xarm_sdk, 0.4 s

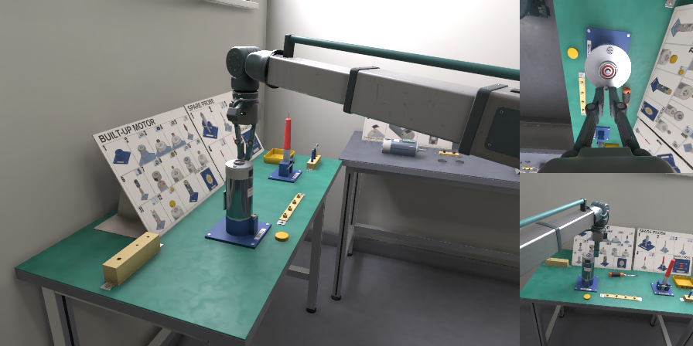R 807 -347 211, 0 0 -100, 99 14 0, 8. Base. Camera 452 498 500, 33 -88 -35, -93 -35 2
arm.set_servo_cartesian([807.4, -346.7, 211.2, -180.0, 0.1, 97.9])
arm.set_gripper_position(72)
base.move(0.0, 0.0, 0.0)

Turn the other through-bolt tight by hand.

arm.set_servo_cartesian([799.5, -343.7, 211.1, -180.0, 0.1, 46.7])
arm.set_gripper_position(108)
